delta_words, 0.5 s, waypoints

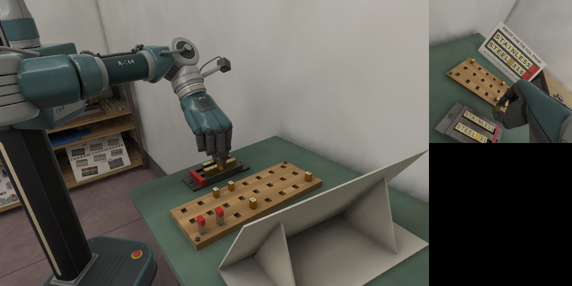R -14 285 524, 2 100 0, 52 -1 -85, 0, tips 14 35 124, 16 56 126, 6 44 67, -10 41 59, -22 41 54. Camera 353, -4 43 90, 100 9 0

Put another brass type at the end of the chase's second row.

R left 48 down 12 away 36 tipaway 0 close 1t501507498i501492498m500500500r500500501l500500500
